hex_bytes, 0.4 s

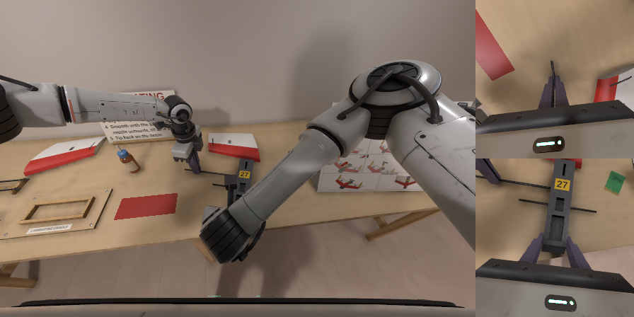R 1 484 195, 8 88 47, 99 0 -17, 55. L -158 488 372, 0 100 0, 16 0 99, 5. Base. Head 0 49. Camera 507, 0 75 66, 100 0 0

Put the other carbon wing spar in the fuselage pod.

80080080080080080091D5F77FF7FD800800800FF7800800800800800
